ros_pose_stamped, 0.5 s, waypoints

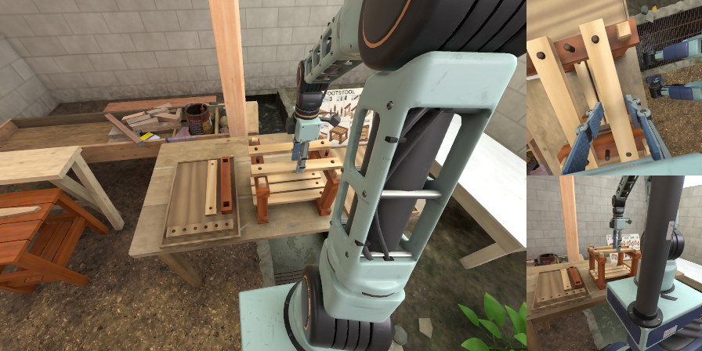R 455 -63 981, -1 0 -100, -100 1 1, 50. Base. Camera -2 123 1458, 65 -10 -75, -15 -99 0
pose: {position: {x: 0.4546, y: -0.0632, z: 0.9812}, orientation: {x: 0.705, y: -0.709, z: -0.002, w: 0.004}}
gripper: {position: 0.0502}
base: {forward: 0.0000, left: 0.0000, turn_left: 0.000}

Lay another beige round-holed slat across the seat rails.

pose: {position: {x: 0.4546, y: 0.0079, z: 0.9955}, orientation: {x: 0.705, y: -0.709, z: -0.002, w: 0.003}}
gripper: {position: 0.0173}
